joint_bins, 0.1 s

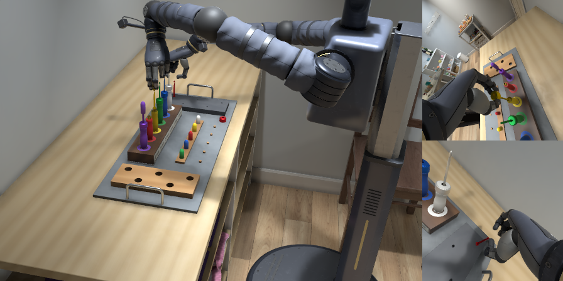R joints 70 37 -71 80 -119 50 -162, 689 -155 102, 11 5 -99, 89 44 12, 13, tips 18 27 106, 17 67 108, 6 43 74, -10 40 66, -22 39 60. L joints 110 4 -126 50 113 -113 150, 601 156 218, -5 -5 -100, 45 -89 2, 17, tips 15 -30 124, 23 -62 125, 6 -62 125, -10 -42 56, -22 -41 51. Torso joints 681. Base. Camera -101 1437 854, 32 -81 -50, -92 -39 5

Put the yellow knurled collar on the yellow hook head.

128 128 128 128 128 128 128 34 128 128 128 128 128 128 128 128 128 128 128 128 128 128 128 126 129 128 130 127 131 130 5 128 128 128 128 128 128 128 128 128 128 128 128 128 128 128 128 128 128 128
